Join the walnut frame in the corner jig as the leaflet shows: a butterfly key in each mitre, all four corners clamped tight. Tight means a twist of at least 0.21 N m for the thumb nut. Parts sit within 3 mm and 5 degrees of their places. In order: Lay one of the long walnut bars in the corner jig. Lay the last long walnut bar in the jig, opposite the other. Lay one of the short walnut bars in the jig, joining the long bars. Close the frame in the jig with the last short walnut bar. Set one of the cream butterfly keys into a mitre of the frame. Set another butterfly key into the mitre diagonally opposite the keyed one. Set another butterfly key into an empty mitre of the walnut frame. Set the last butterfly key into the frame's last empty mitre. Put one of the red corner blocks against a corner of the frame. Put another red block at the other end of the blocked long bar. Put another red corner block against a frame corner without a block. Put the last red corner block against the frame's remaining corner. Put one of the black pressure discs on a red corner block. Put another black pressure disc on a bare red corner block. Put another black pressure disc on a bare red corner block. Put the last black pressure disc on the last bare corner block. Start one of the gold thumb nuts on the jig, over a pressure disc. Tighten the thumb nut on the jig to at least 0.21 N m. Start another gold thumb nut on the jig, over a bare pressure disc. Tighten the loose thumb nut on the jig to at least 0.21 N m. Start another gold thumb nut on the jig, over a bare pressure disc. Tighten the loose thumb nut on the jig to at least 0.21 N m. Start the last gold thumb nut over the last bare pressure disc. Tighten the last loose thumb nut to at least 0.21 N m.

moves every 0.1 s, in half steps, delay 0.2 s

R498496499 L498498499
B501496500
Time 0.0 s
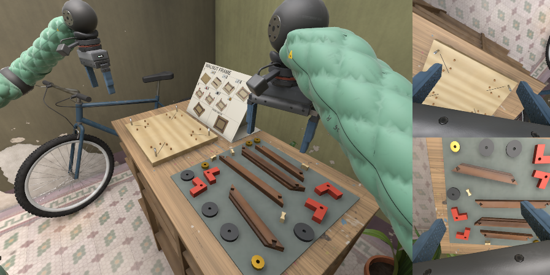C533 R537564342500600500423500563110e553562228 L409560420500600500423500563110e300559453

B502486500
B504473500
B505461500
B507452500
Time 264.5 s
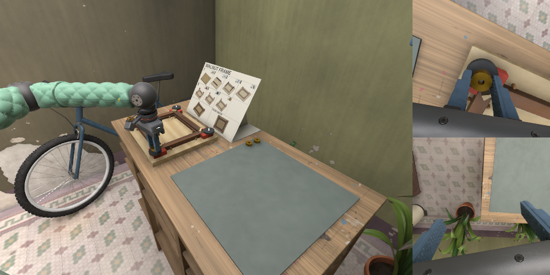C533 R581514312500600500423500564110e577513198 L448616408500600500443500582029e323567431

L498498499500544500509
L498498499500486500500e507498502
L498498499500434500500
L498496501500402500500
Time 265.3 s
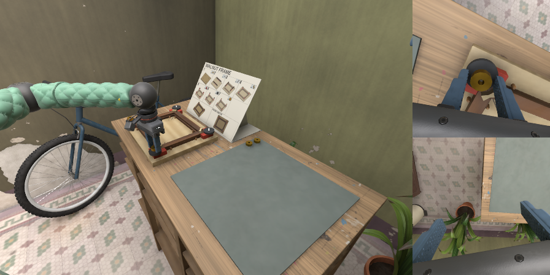C533 R581514312500600500423500564110e577513198 L448616408500600500414500552038e323568431

L498496499500390500500
L498498501500390500500e509506502
L498498499500390500500
L498498499500390500500
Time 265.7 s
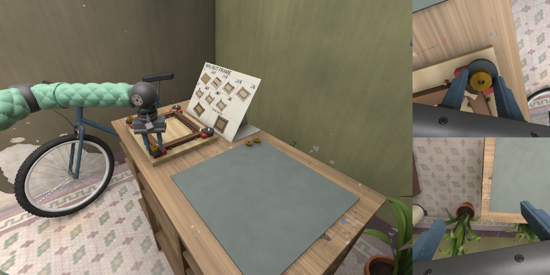C533 R581514312500600500423500564110e577513198 L447616408500600500404500473038e324569431

L498498499500390500500e509504502
L498498501500390500500
L498498501502390499500
L498498499502388499500
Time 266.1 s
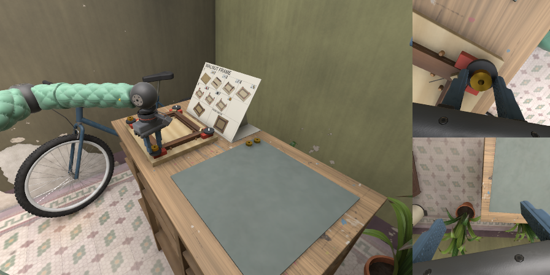C533 R581514312500600500423500564110e576513198 L448616408500600500453500412038e324569431

L498498499500388500500e511506501
L498496499500388500500
L498496501500388500500
L498498499500388500500
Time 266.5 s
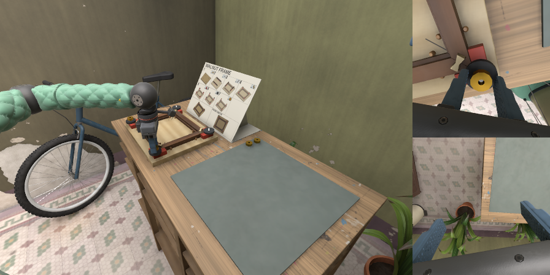C533 R581514312500600500423500564110e576513198 L447616408499600500532500405038e324570431

L498498499500388500500e509502502
L498498499502388499500
L498498501502388499500
L498498499500388500500
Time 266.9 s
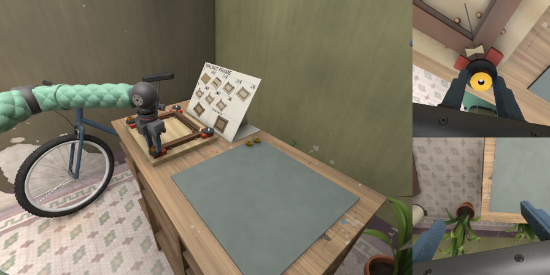C533 R581514312500600500423500564110e576513198 L447616408500600500591500458038e324571431

L498498499500388500500
L498498499500390500500e511504501
L498498501500388500500
L498496501500392500500
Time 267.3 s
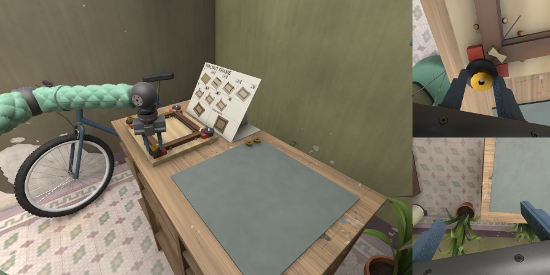C533 R581514312500600500423500564110e576513198 L447616408500600500592500538038e324572430

L498498499500424500500
L498498499500468500500
hold
hold
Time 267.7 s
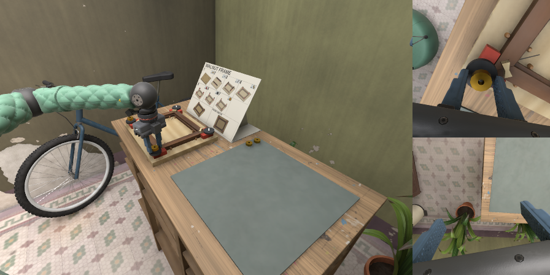C533 R581514312500600500423500564110e576513198 L447616408500600500560500580038e324573430

L498498499500512500462
L498498499500530500500
L498498499499564498500e509494502
L498498499499594498500
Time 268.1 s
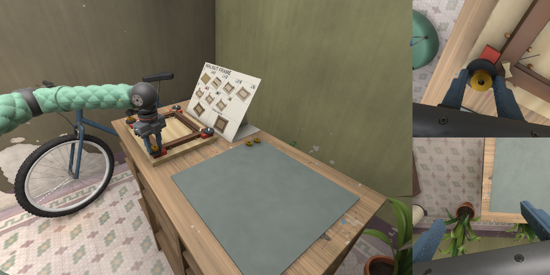C533 R581514312500600500423500564110e576513198 L447616408500600500567500574029e324573430

L498498499500608500500
L498498499500610500500
L498498499500610500500
L498498499500612500500e507496502
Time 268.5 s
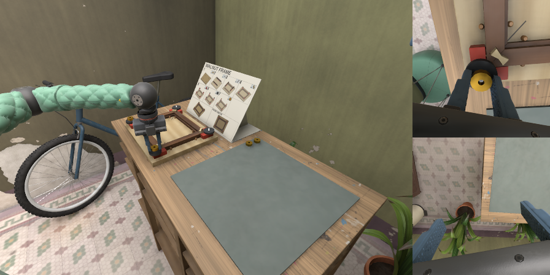C533 R581514312500600500423500564110e576513198 L447616408500600500600500510029e324572431

L498498499500612500500
L498498499500614500500
L498498499500612500500
L498498499500612500500e507496502
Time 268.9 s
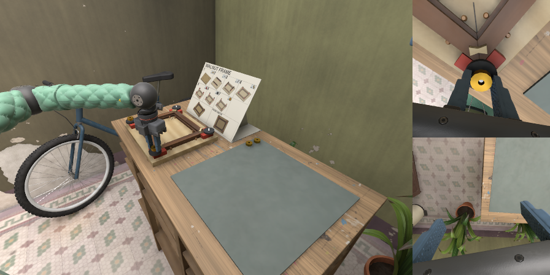C533 R581514312500600500423500564110e576513198 L448616408500600500575500434029e324571431

L498498499500610500500
L498498499500614500500
L498498499500612500500
L498498499500612500500e507498502
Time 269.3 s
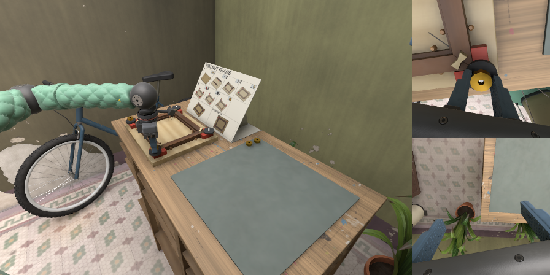C533 R581514312500600500423500564110e577513198 L448616408500600500504500400029e324570431

L498498501500610500500
L498498501500610500500
L498496501500610500500e507496502
L498498501500612500500
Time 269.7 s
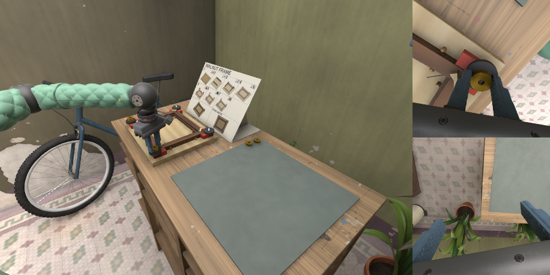C533 R581514312500600500423500564110e576513198 L448616408500600500429500429029e324570431

L498498501500612500500
L498498501500610500500
L498498501500612500500e507498502
L498498501500610500500
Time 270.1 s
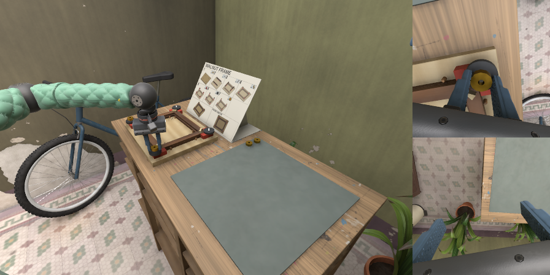C533 R581514312500600500423500564110e577513198 L448616408500600500400500504029e323569431

L498498501500612500500
L498498501500610500500e507496502
L498498501500610500500
L498498501500610500514
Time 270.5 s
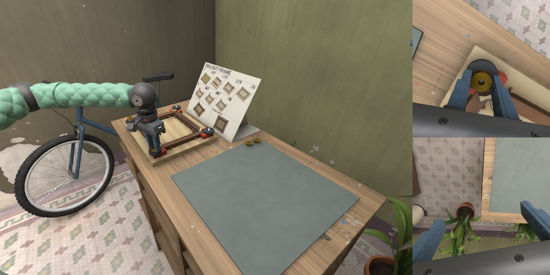C533 R581514312500600500423500564110e577513198 L447616408500600500434500575029e323568431

L498498501500576500509
L498496501500522500500
L498496499500462500500
L498498499500418500500e507502502
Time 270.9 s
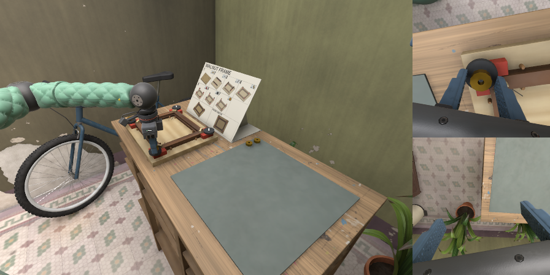C533 R581514312500600500423500564110e577513198 L448616408500600500479500598040e323567431

L498498499500394500500
L498496499500388500500
L499498498500388500500
L498498499500390500500e509504502
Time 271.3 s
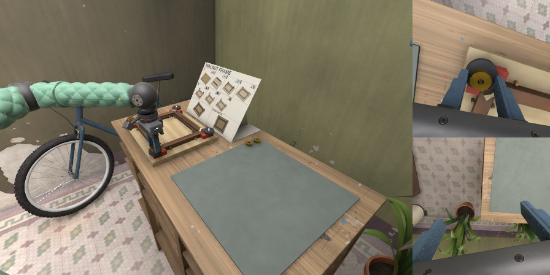C533 R581514312500600500423500564110e576513198 L447616408500600500421500562038e323568431

L498498499500390500500
L498496499500388500500
L498498499500390500500
L498498501500388500500e511506501
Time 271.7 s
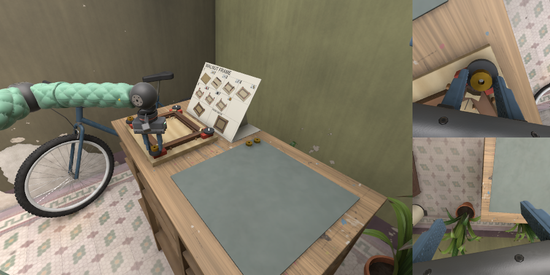C533 R581514312500600500423500564110e576513198 L448616408500600500401500486038e323569431

L498498501500388500500
L498498499502390499500
L498498499500390500500
L498498499500388500500e509504502
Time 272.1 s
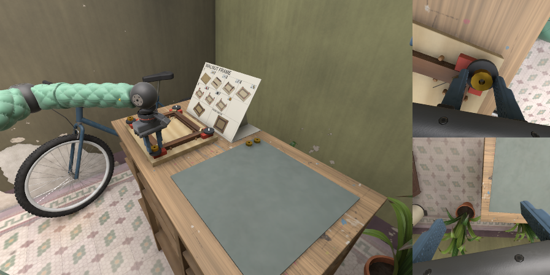C533 R581514312500600500423500564110e577513198 L447616408500600500442500418038e324570431

L498498501500388500500
L498496501502388499500
L498498499500388500500
L498498499500390500500e509504502
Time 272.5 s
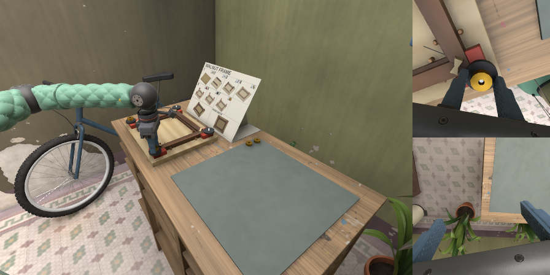C533 R581514312500600500423500564110e576513198 L448616408500600500521500402038e324570431

L498498499500390500500
L498498499500388500500
L498498499500388500500
L498498501500390500500e511504501
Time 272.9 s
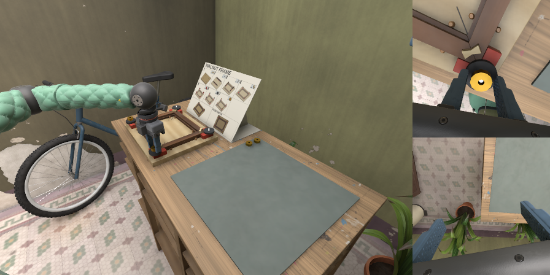C533 R581514312500600500423500564110e576513198 L448616408500600500586500448038e324571431

L498498501500392500500
L498496499500390500500
L498498499500388500500
L498496501500388500500e511506501
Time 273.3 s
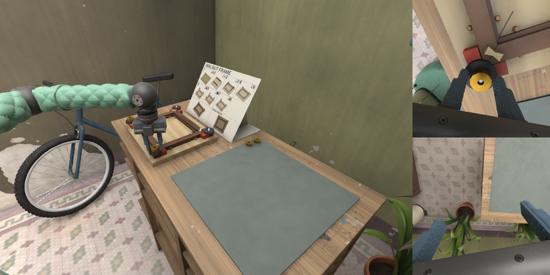C533 R581514312500600500423500564110e576513198 L447616408500600500596500526038e324572430

L498498499500406500462
L498498499500458500500
L498498499500516500500
L498498501500566500500
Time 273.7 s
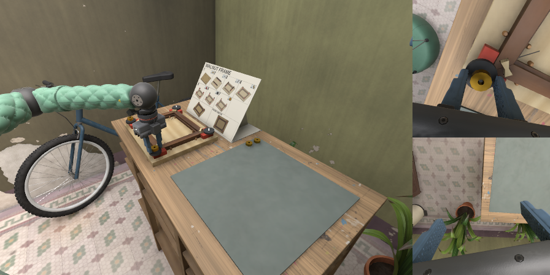C533 R581514312500600500423500564110e576513198 L448616408500600500564500577029e324573430

L498498499500598500500
L498498499500608500500e507496502
L498498499500610500500
L498498501500610500500
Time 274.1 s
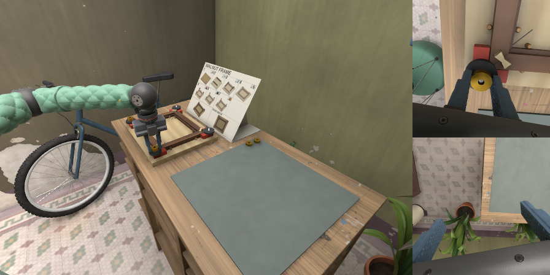C533 R581514312500600500423500564110e577513198 L447616408500600500597500526029e324572430

L498498501500610500500e507500502
L498498501500610500500
L498498501500610500500
L498498501500608500500e505498503
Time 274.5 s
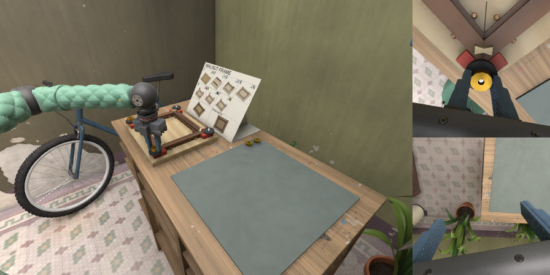C533 R581514312500600500423500564110e577513198 L447616408500600500585500448029e324571430

L498498501500610500500
L498498501500610500500
L498498501499610498500e509496502
L498498501499608498500
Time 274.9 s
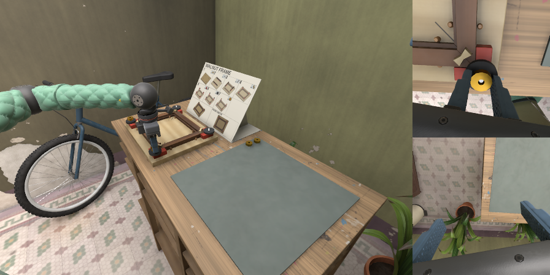C533 R581514312500600500423500564110e577513198 L447616408499600500521500402029e324571431

L498498499499612498500
L498498501500608500500
L498498501500610500500e505498503
L498498501500608500500
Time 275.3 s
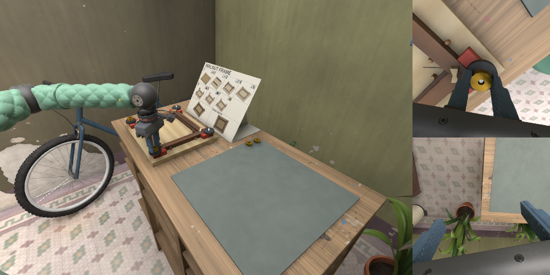C533 R581514312500600500423500564110e576513198 L448616408500600500445500417028e324570431

L498498501499608498500
L498498501499598498500e504498501
L498498501500584500500
L498498499502570499500
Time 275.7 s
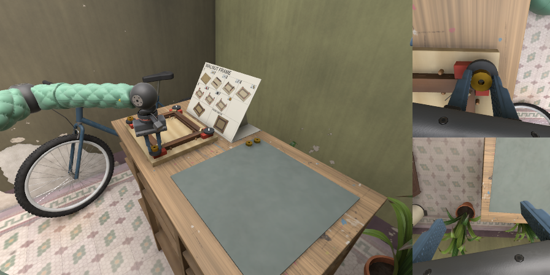C533 R581514312500600500423500564110e577513198 L447617408500600500403500477027e323569431

L498498499502558499500
L498498499500546500500
L498498499500532500500
L498498499500520500500
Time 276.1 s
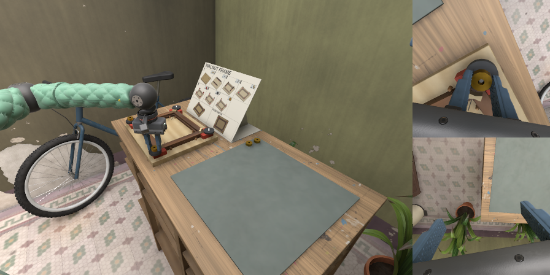C533 R581514312500600500423500564110e577513198 L447617408500600500402500520027e323568431

hold
L498498499500498500500
hold
hold
